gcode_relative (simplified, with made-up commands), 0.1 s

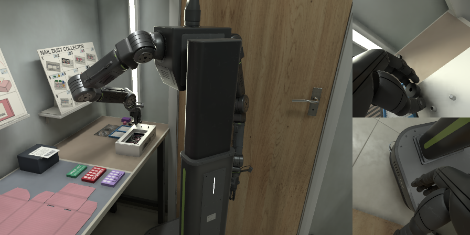R 0 -291 511, 29 -49 -82, -41 71 -57, 81, tips 13 -10 103, 18 89 104, 3 90 105, -11 90 102, -24 88 86. L 424 111 836, -2 1 -100, -77 63 2, 24, tips 13 -21 105, 20 -56 106, 4 -58 106, -9 -34 50, -19 -34 46. Base. Camera -882 587 1400, 81 -46 -36, -48 -88 2

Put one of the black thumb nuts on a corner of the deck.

T2 G91 G1 X-0.2 Y0.3 Z-0.5 A0.3 B-0.3 C11.3 S23.6
T2 M100 (little) -0.3 0.0 1.1
